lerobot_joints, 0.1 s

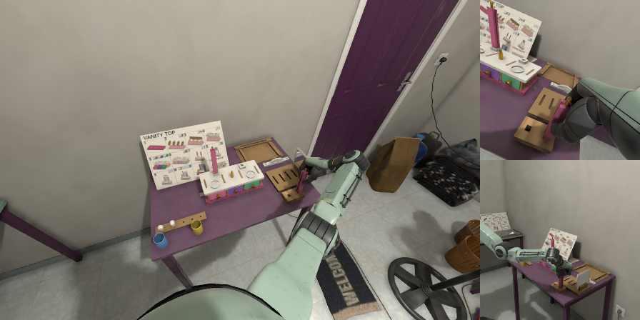R joints 64 51 50 41 -90 -51, 515 -548 129, 7 25 -96, 100 -8 5, 8, tips 19 37 149, 21 76 150, 8 52 90, -13 48 80. Torso joints 580. Base. Head -23 43. Camera 106 -33 805, 67 -29 -69, -40 -92 0
{"j1.pos": 64.3, "j2.pos": 51.2, "j3.pos": 50.0, "j4.pos": 40.8, "j5.pos": -90.1, "j6.pos": -50.6, "grip.pos": 7, "thumb_x.pos": 19.5, "thumb_y.pos": 37.0, "thumb_z.pos": 148.9, "index_x.pos": 21.0, "index_y.pos": 75.7, "index_z.pos": 150.4, "middle_x.pos": 7.9, "middle_y.pos": 52.2, "middle_z.pos": 89.6, "ring_x.pos": -13.4, "ring_y.pos": 48.5, "ring_z.pos": 79.7, "t1.pos": 580.0, "forward.pos": 0.0, "left.pos": 0.0, "turn_left.pos": 0.0, "pan.pos": -23.4, "tilt.pos": 43.5}

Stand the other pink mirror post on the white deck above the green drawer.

{"j1.pos": 64.3, "j2.pos": 51.2, "j3.pos": 50.0, "j4.pos": 40.8, "j5.pos": -90.1, "j6.pos": -50.6, "grip.pos": 0, "thumb_x.pos": 20.5, "thumb_y.pos": 45.6, "thumb_z.pos": 145.9, "index_x.pos": 22.0, "index_y.pos": 67.1, "index_z.pos": 147.4, "middle_x.pos": 7.9, "middle_y.pos": 51.2, "middle_z.pos": 85.6, "ring_x.pos": -13.4, "ring_y.pos": 48.5, "ring_z.pos": 75.7, "t1.pos": 580.0, "forward.pos": 0.0, "left.pos": 0.0, "turn_left.pos": 0.0, "pan.pos": -23.4, "tilt.pos": 43.6}
